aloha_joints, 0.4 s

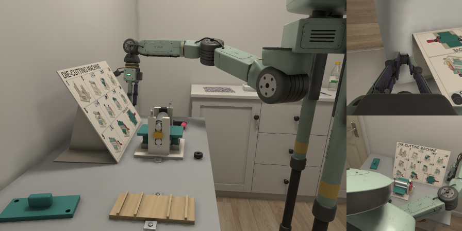R joints 54 104 -100 55 -63 91 -5, 815 -260 860, -1 18 -98, -8 98 18, 21. Torso joints 589. Base. Camera 378 780 1118, 21 -94 -28, -97 -23 2
[0.949, 1.818, -1.745, 0.956, -1.092, 1.587, -0.094, 0.17, 0.589, 0.000, 0.000, 0.000]

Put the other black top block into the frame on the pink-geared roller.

[1.012, 1.927, -1.661, 1.055, -1.038, 1.696, -0.162, 0.09, 0.589, 0.000, 0.000, 0.000]
